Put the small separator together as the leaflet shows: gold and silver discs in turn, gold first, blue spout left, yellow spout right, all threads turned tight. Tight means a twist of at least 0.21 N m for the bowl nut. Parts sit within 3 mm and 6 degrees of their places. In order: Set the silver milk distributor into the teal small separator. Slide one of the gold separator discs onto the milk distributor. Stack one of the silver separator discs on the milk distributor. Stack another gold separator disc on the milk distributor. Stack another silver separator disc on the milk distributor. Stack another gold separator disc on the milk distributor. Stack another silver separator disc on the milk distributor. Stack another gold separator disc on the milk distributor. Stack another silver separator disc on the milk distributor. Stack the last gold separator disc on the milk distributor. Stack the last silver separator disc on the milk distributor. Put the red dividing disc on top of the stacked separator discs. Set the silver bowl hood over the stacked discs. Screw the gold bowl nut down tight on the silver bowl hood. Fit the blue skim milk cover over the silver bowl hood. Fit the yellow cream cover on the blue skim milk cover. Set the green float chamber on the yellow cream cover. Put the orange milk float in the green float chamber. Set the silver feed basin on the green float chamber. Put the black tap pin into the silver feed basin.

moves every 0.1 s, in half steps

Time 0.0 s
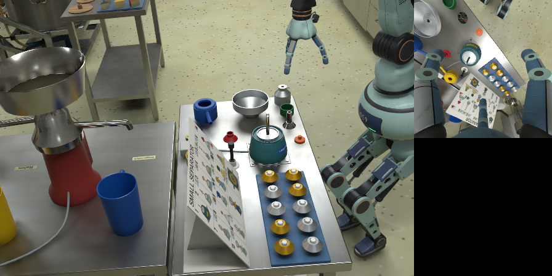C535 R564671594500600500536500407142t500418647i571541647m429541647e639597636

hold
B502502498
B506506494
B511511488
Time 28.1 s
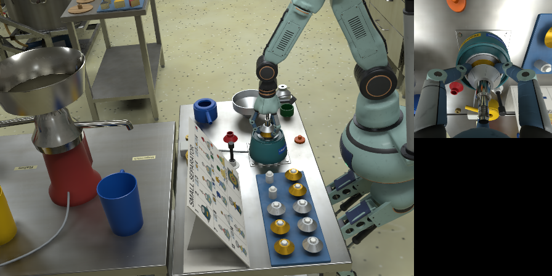C535 R536737593500600500453500412047t500468646i527515646m473516647e585603589

hold
hold
Rt500498500i501501500m498501500
Rt500494500i505504500m494503500
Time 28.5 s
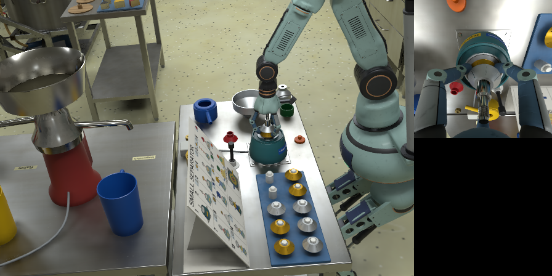C535 R536737593500600500453500412048t500467646i528516646m472516647e585603589

Rt500491500i508505500m492504500
Rm493504500
hold
hold
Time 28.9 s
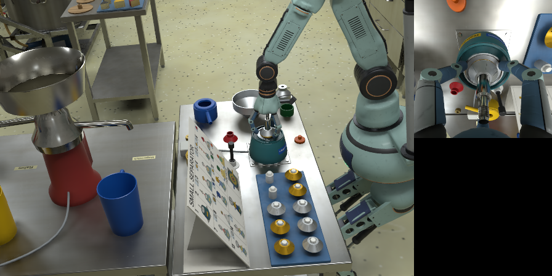C535 R536737593500600500453500412066t500459646i535520646m465520647e585603589

hold
R500498500
R502482498
R503466493
R510464474
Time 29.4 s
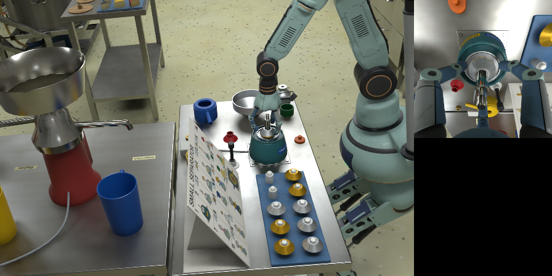C535 R537733592500600500453500412066t500459646i536520646m464520647e588601588

R519474454500498500500
R528496433500494500500
R535518415500494498500
R534528411498494500500
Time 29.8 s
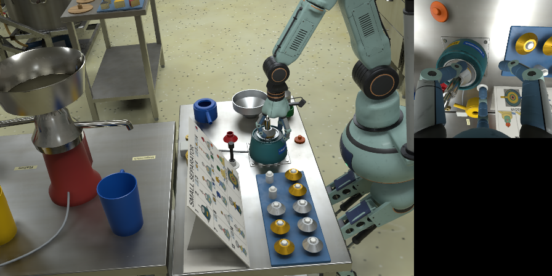C535 R543733576500600501456501410066t500459646i536520646m464520647e593600585

R536530409498492500500
R538528409498492500500
R536528411498494498500
R534528420498496498500
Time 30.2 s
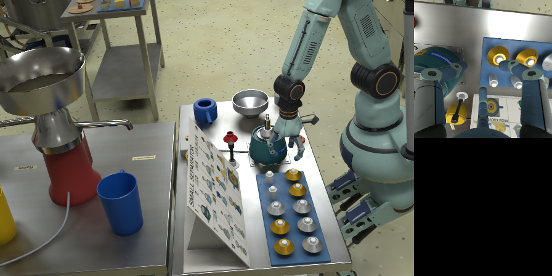C535 R551739557500600501461500408066t500459646i536520646m464520647e590601580

R528528435500496498500
R518528459
R507528483498498500500
hold
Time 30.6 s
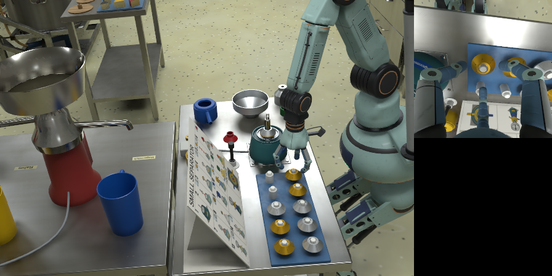C535 R554745550500600501463501407066t500459646i536520646m464520647e584604574

R500506500
hold
hold
hold
R500514500
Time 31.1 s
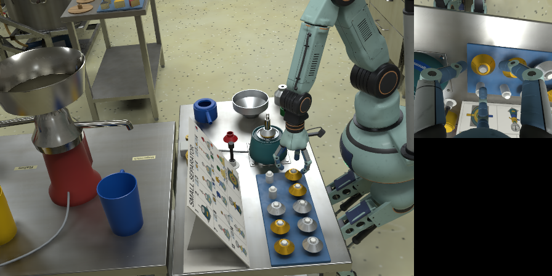C535 R554745550500600500463500407066t500459646i536520646m464520647e584605574

R500530500
R498544500
R498550500
R500542500
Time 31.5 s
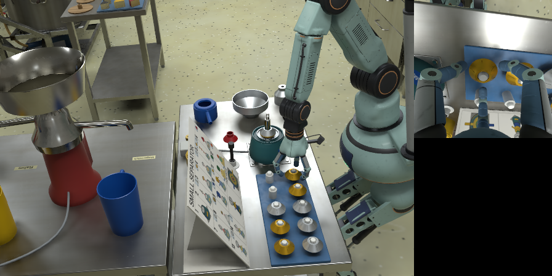C535 R554754550500600500463500407066t500459646i536520646m464520647e576610570

R502528500
R500512500
hold
R500500502
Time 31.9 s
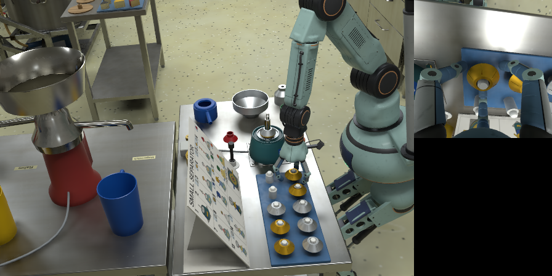C535 R554757550500600500463500407066t500459646i536520646m464520647e573612568

hold
Rt500504500i496498500m504498500
hold
Rt500505500m504498500
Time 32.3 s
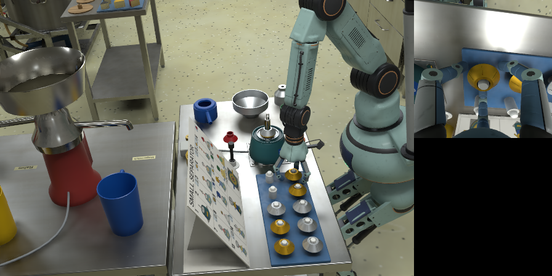C535 R554757550500600500463500407061t500462646i533519646m467519647e573612568

Rt500504500i496498500m504497500
Rt500504500i496498500m504497500
Rt500501500i499500500m501499500
Rt500501500i499499500m501499500
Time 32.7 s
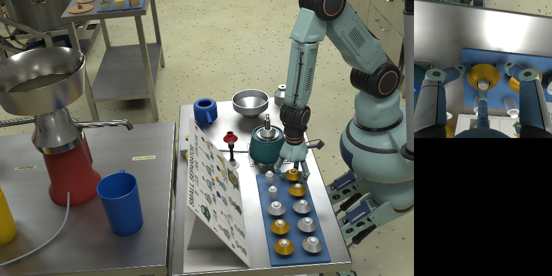C535 R554757550500600500463500407052t500466646i530517646m471516647e573612568

hold
Ri499499500m502499500
hold
R500496500
R500478500t500501500
R498454502500502500500i499500500m501500500
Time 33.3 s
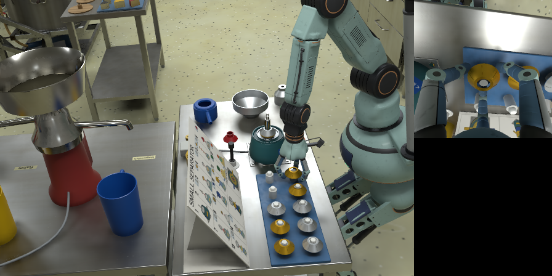C535 R554754550500600500463500407050t500467646i529517646m472516647e575611569

R495424509
R493404519500502500500i499499500
R485402535500504500500
R480408550500504500500
